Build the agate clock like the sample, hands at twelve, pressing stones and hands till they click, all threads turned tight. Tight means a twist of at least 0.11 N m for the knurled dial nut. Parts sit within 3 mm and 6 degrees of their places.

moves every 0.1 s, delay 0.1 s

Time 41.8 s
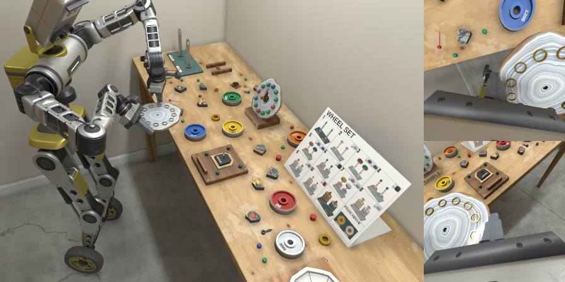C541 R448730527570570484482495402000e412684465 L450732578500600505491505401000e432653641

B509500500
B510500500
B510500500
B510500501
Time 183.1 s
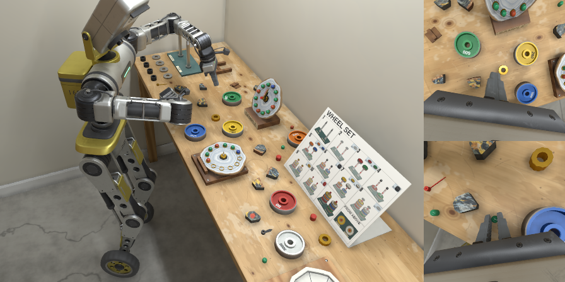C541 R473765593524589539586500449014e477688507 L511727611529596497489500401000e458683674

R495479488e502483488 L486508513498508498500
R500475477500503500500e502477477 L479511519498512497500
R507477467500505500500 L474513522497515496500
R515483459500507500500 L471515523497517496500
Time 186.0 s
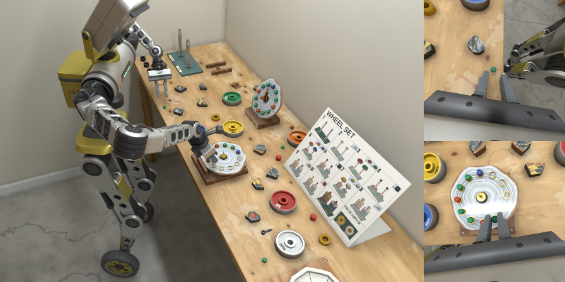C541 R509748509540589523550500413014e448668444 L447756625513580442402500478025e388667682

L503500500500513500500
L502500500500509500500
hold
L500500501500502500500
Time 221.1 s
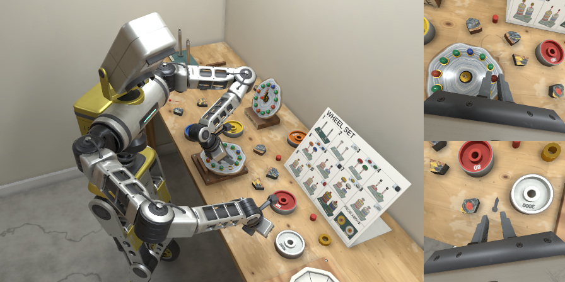C541 R548755435531588535575500433026e469681387 L525748507557580518530500405014e535684553

hold
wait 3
R503506504500502500500 L499508500
R506513507500504500500 L499516500
R507519509500504500500 L499518500
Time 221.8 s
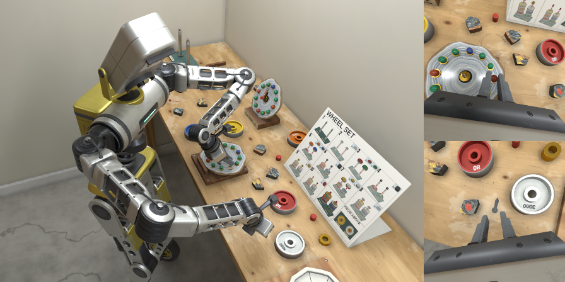C541 R548757436532588534573500432026e470681388 L525750507557580518530500405014e535685553

R508520509 L499513500
R506517507 L499507500
R505513505 L500503500500500500510
R503507502 L500502500500500500507
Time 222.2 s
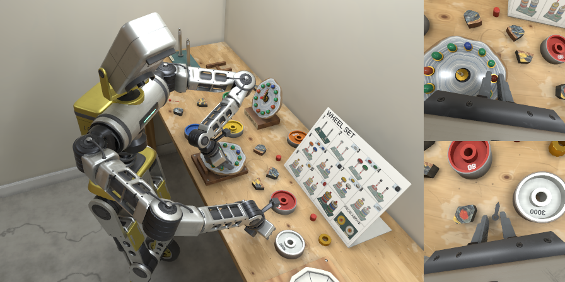C541 R551765440533588534571500430026e474686392 L525754507557580518530500405014e535688552

hold
R500500500
R499500500500500500474 L500498500
L500492500
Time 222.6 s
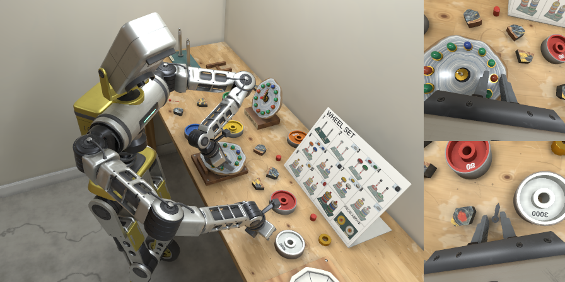C541 R552766440533588534572500430026e474687393 L525755507557580518530500405024e535688552

L500487500
L501490501
L502496501500500500479
L502500501
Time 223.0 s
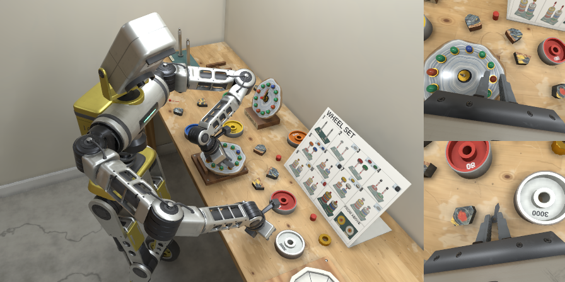C541 R552766440533588534572500430014e474687393 L525751507557580518530500405007e535686553

L501502500
L500505500
L500507500
L500508500
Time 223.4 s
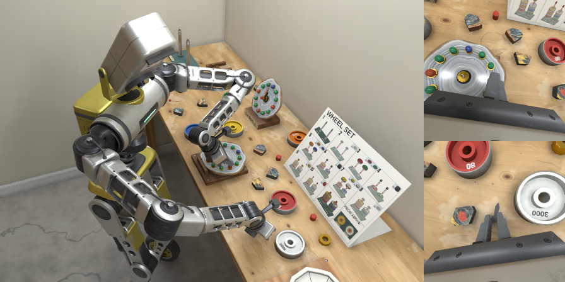C541 R552766440533588534572500430014e474687393 L526752507557580518530500405000e535687554

L500511500
hold
hold
hold
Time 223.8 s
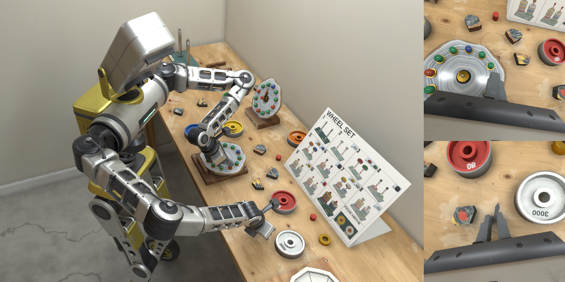C541 R551766440533588533572500430014e474687393 L526752507558579518530500405000e535687553

hold
R502500500
hold
R502501499
hold
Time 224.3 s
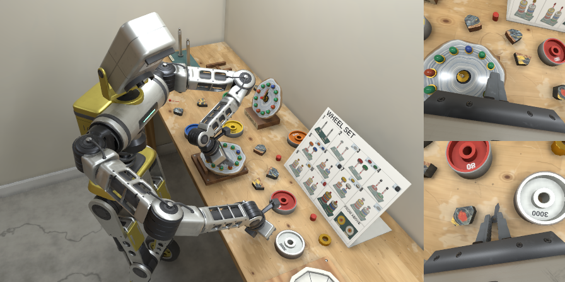C541 R552766440533588534572500430014e475687393 L526752507558579519530500405000e535687553

hold
hold
R501488501 L500498500e501493503
R499476504 L501485501499501503500
R493471516 L505469502499503503500
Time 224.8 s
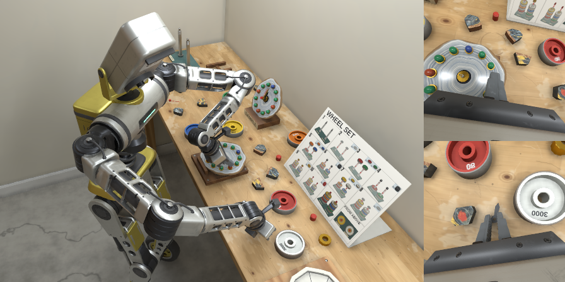C541 R552765440533588534571500430014e474687393 L526752507557580518530500405000e535687553

R486476531 L508458502500506504500
R483483542 L513454503500509506500
R481488547e512477515 L516453504500511507500e495481522
R479490549e514478519 L517453505500512508500e484468539
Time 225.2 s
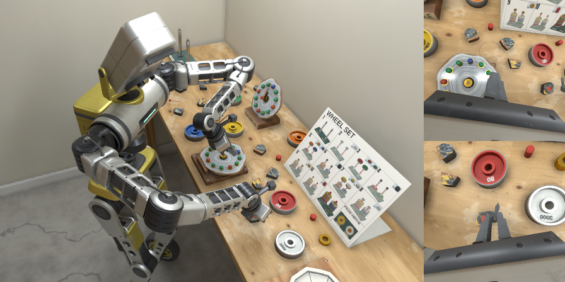C541 R547754451533588533571500430014e476678394 L529736508554583513522501403000e534675563

R479490550e514483521 L519453505499513509500
R479490550 L519452505499513508500
R479491549 L517454505500513508500
R480490549 L518453505500513508500
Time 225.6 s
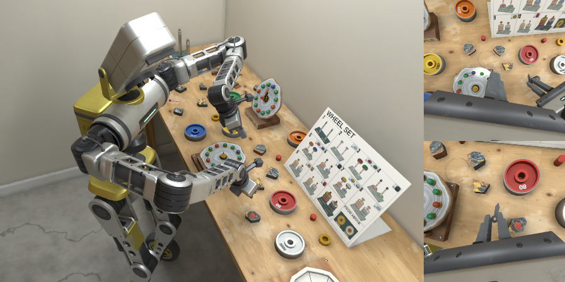C541 R538750472533588533572500430014e481670402 L537715510545589504504502400000e526664579

R480490549 L517453505500512508500
R479490549500499501500 L516455505500512507500
R479490549e512492535 L515459504500511506500
R479490549 L512469503500509505500
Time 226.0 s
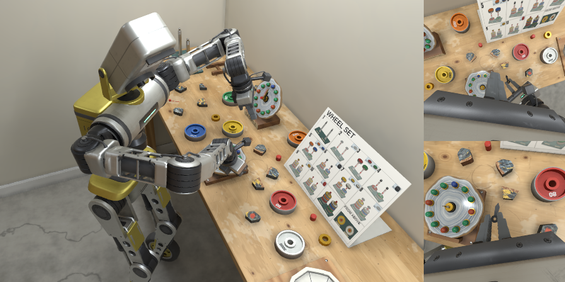C541 R530746493532589533572500431014e487666414 L544695512534594496485501401000e522660585

R480490549 L508479502500506504500
R481493546 L504489501
R482496542
R487504530
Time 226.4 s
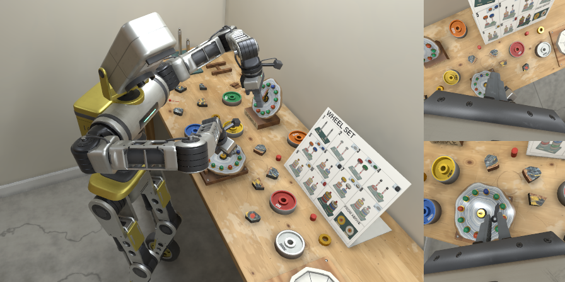C541 R521742514532589533572500431014e491664431 L547685513528596493476500403000e521657584

R493511516
R498510506
hold
hold
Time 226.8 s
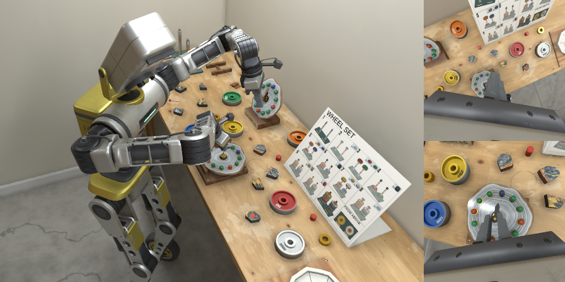C541 R518744523532589534572500431014e493667439 L547685513528596493476500403000e521657584

hold
hold
hold
R499500499
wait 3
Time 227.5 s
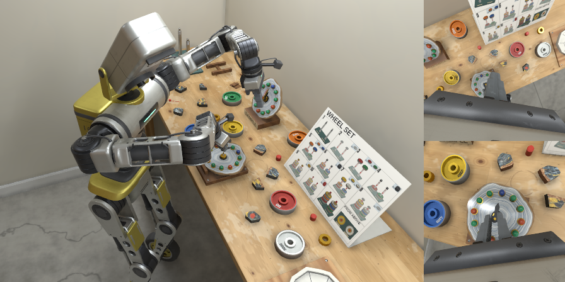C541 R517745523532589534572500431014e493667438 L547685513528596493476500403000e522657584

R503503501
R505506502500501500500
hold
R501502501
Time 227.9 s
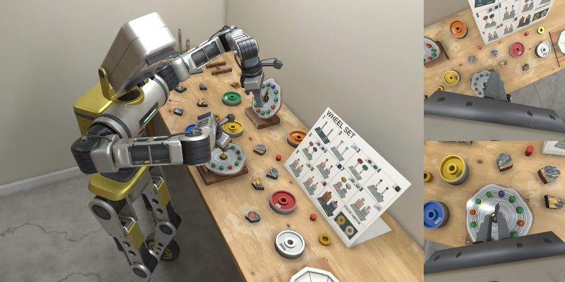C541 R519746523532589533572500430014e493668439 L547685513528596493476500403000e521657584

R500503500
R500507500
R500508500
R500508500e501510500
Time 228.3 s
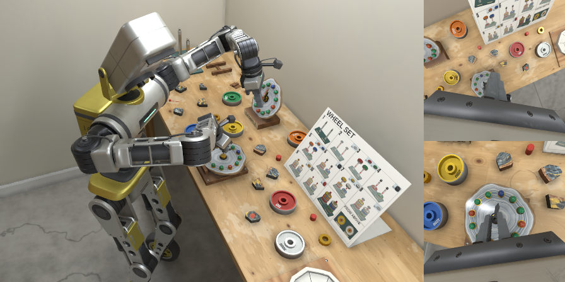C541 R519748523532589533572500430014e493669439 L547685513528596493476500403000e521657584

R500508500e501512498
R500507500e501513499
R500504500
R500503500
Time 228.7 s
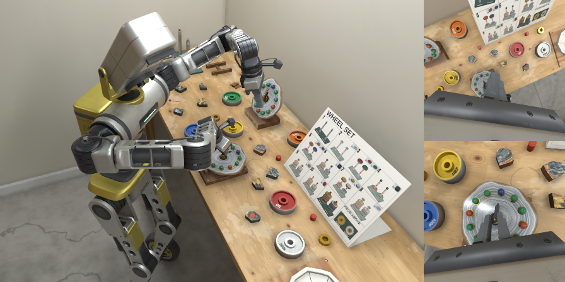C541 R519751523532589533572500430014e493673439 L547685513528596493476500403000e522657584

hold
hold
R499502499
R498502498
R500502498
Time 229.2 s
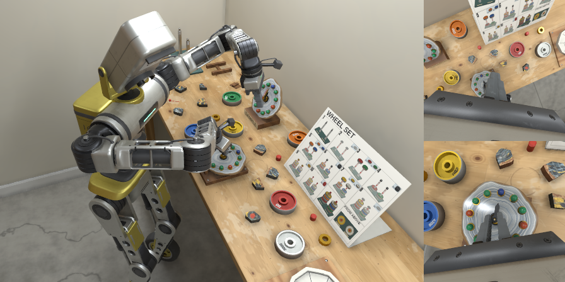C541 R519750523533588534572500430014e493674438 L547685513528596493476500403000e521657584

R502502499
R503501501
R501500503
R499500502
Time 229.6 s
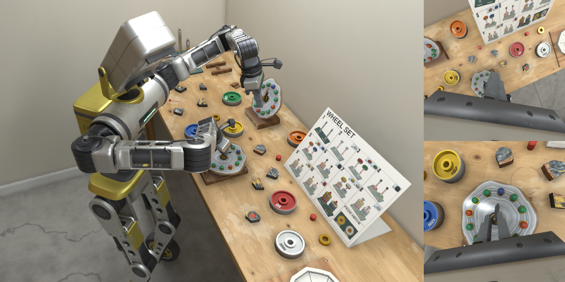C541 R519751523532589533572501430014e493674439 L547685513528596493476500403000e521657584

R498500501
R499500499
R500500498
R501500499
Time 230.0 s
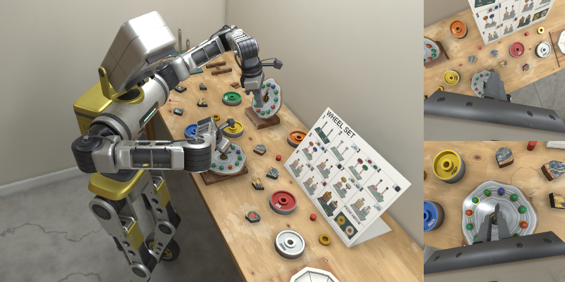C541 R519751523532589533572500430014e493674439 L547685513528596493476500403000e522657584

R502500500
R501500502
R499500502
R499500501
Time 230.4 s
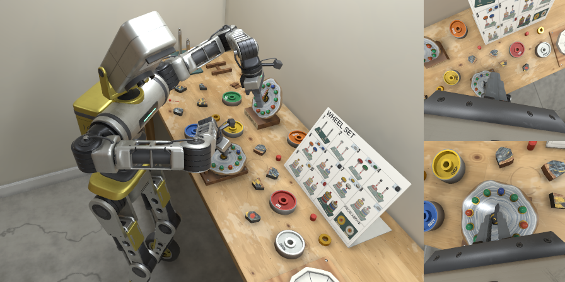C541 R519751523532589533572500430014e493674439 L547685513528596493476500403000e522657584

R498500499
R500500499
R501500499
hold
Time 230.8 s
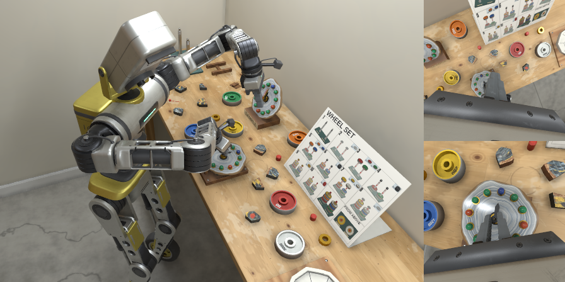C541 R519751523532589533572500430014e493674438 L547685513528596493476500403000e522657584

R500500500
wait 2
R500503500
R500506500
R500508501
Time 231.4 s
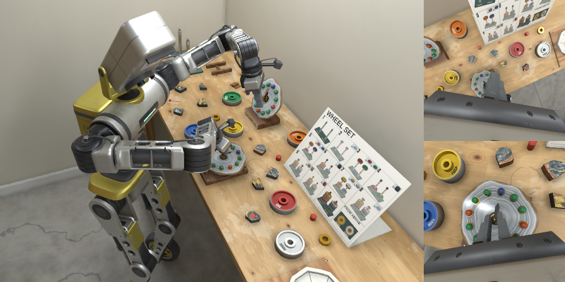C541 R519751523532589533572500430014e493675439 L547685513528596493476500403000e522657584

R500508500
R500509500
hold
hold
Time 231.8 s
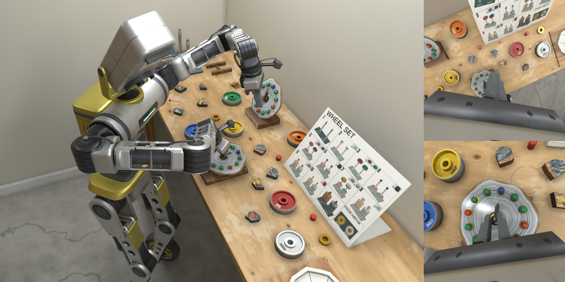C541 R519752523533588534572500430014e493675439 L547685513529596493476500403000e522657584

R500504500
R500500500499500501512
L501500501
hold
R500499500
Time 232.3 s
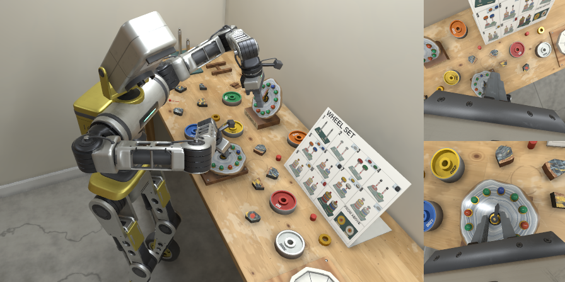C541 R519752523532589533572500430026e493675439 L548685513528596493476500403000e521657584

R500497500
R500487498500501500500
R500477493500502500500
R499477477500506501500
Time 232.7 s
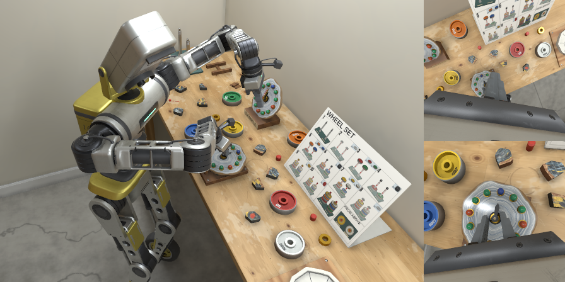C541 R519749522533589533571500430026e493674438 L548685513528596493476500403000e521657584

R497484459500511502500e494482467
R496491448500514502500e491484460
R496495444499515502500e488488457
R496497443499516503500e486492458
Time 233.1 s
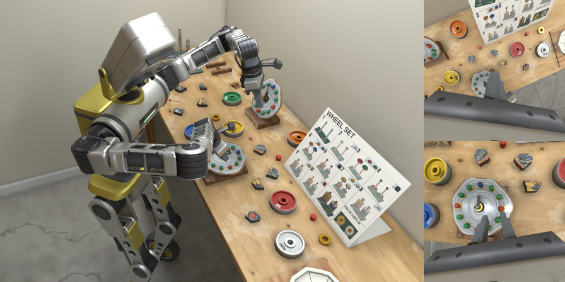C541 R517742505536589527559502419026e491667425 L548685513528596493476500403000e521657584

R496498443499516503500e483492458
R495498443499515503500e480492460
R495497443499515503500e476493459
R495497443499516503500e473494460
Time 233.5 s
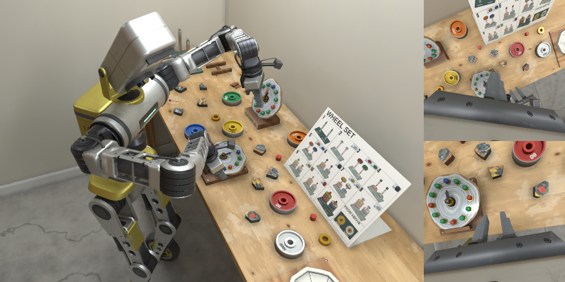C541 R515741481537591518539503408026e483663407 L547685513528596493476500403000e521657584

R495497443499516503500e470494461
R495497443499515502500e467494463
R495497443499515502500e465496466
R495497444499515503500e464497470
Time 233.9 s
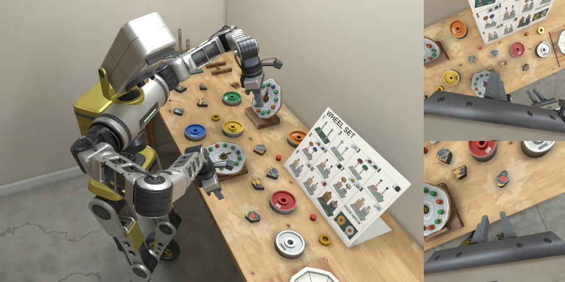C541 R513740456537592509516503401026e470661391 L547685513528596493476500403000e521657584

R495497444499515503500e463497473
R495497443499516503500e462499476
R495497443499516503500e461499478
R495497443499515503500
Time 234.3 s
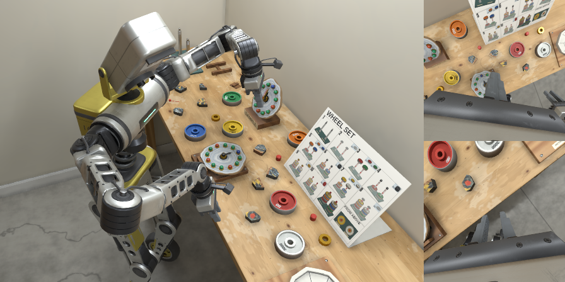C541 R510738432534594500493503400026e454660379 L547685513528596493476500403000e521657584

R495496444499515502500
R495497446499515502500
R495497450499514502500
R496498461499511502500e479501494
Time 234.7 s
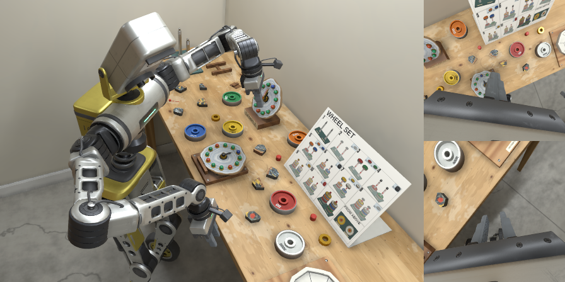C541 R508737408530595492471501404026e438662372 L547685513528596493476500403000e521657584

R497498473499507502500e489499498
R499499486500504501500e494499499
hold
hold
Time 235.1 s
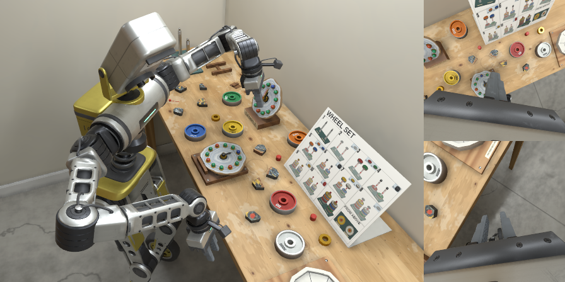C541 R507736399528596490463501407026e432662370 L547685513528596493476500403000e521657584

hold
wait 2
R500500501
hold
hold
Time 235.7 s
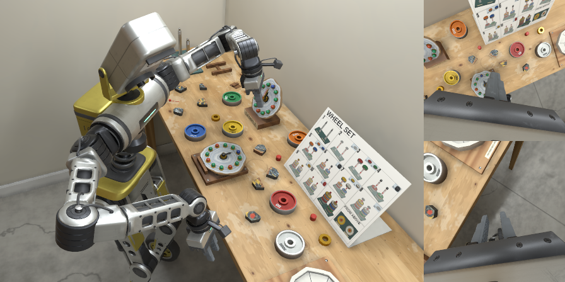C541 R507736399528596490463501407026e432662370 L547685513528596493476500403000e521657584

hold
B498500503
B494500513
B487500528
R500499501 B481499542
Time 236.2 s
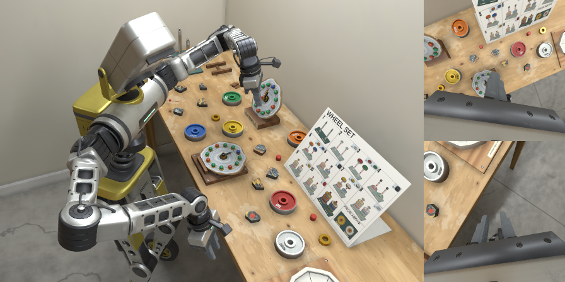C541 R508736401528596490465501406026e433662371 L546685516529596494479500402000e519657586

R500499502 L499499502 B475499554
B471498564
L499500501 B468498571
L499500501 B467498574
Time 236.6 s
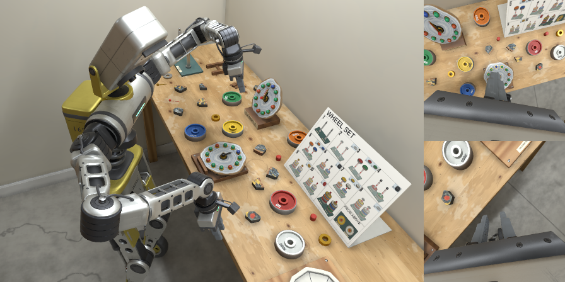C541 R513736420529596495481501402026e443662376 L531685540529596498496500400000e496657602

R500500500500499500500 B466498574
B468498571
B471498566
B475498557
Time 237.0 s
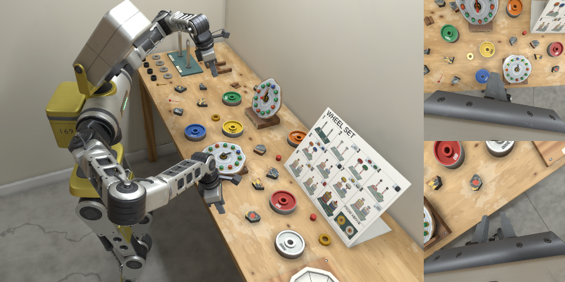C541 R514736444529596502503501400026e456662386 L505685565529596505517500401000e458657618

B479499545
R500500499 B485500532
L501500499 B492500517
R501500499500501500500
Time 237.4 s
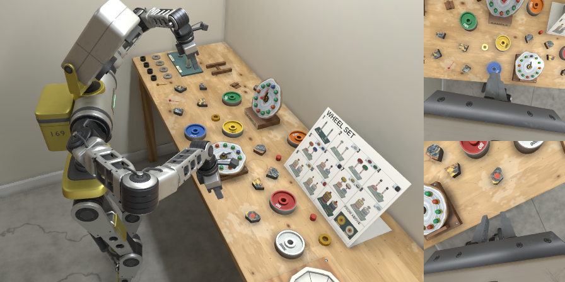C541 R512736457529596505516501401026e462662394 L489685576528596508529500404000e432657624

R501501498 L502500498
L501500499
hold
hold
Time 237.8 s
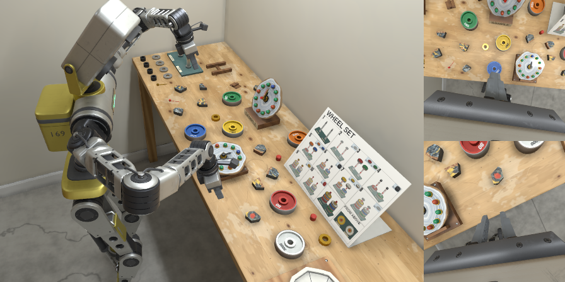C541 R513736457529596505515501401026e462662394 L489685576528596508529500404000e431657624

L494507509500499500524
L487515520501497499500
L480522531501496498500
L477526536501495498500
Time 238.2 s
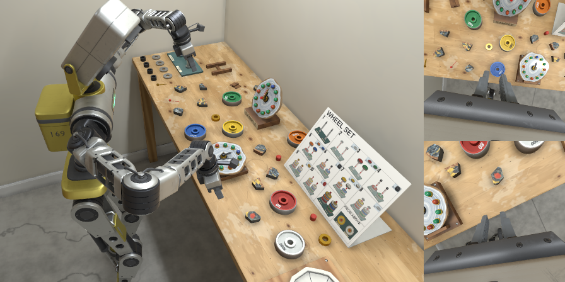C541 R513736457529596505515501401026e462662394 L486689581529595510532500405024e427660626

L475528539501494498500
L475529540501494498500
L474529540501495499500
L474529540501495499500
